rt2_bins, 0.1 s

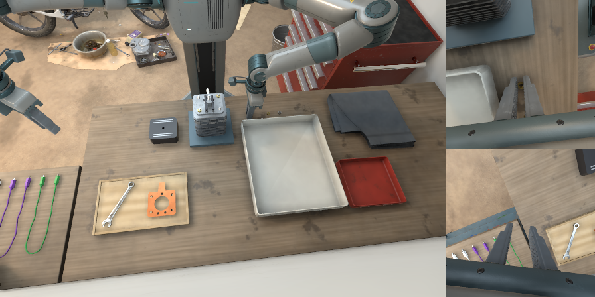R 558 -511 227, 0 0 -100, 52 85 0, 33. L 434 152 13, 0 0 -100, -100 2 0, 12. Base. Camera 973 -44 813, -43 7 -90, 12 99 2

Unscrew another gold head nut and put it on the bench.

0 128 128 128 128 128 128 189 128 128 128 128 128 128 211 128 128 128
